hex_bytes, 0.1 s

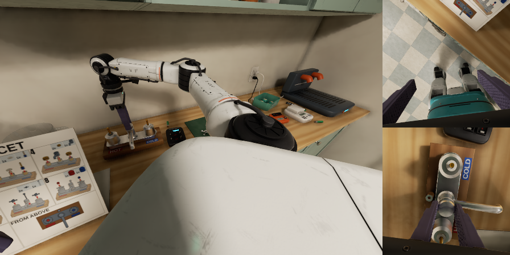R -295 369 470, 0 100 0, 35 0 -94, 35. L -231 175 -38, 0 100 0, 32 0 95, 128. Base. Head -71 39. Camera 500, 0 63 77, 100 0 0

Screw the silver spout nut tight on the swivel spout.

80080080080980384FA61800800800800800800000800800800800800
